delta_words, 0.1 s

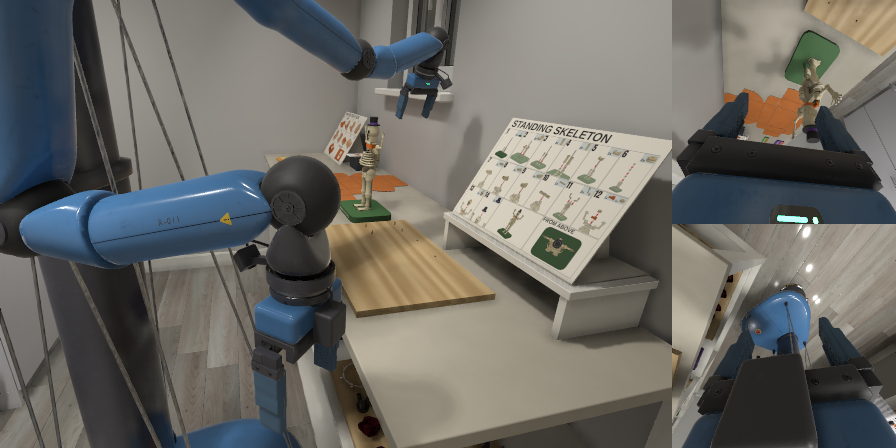R -33 327 349, -1 100 0, -49 0 -87, 94. L 251 104 1307, -16 94 30, -89 0 -45, 94. Base. Camera 466, 1 35 94, 100 -2 0

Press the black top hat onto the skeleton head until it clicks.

done
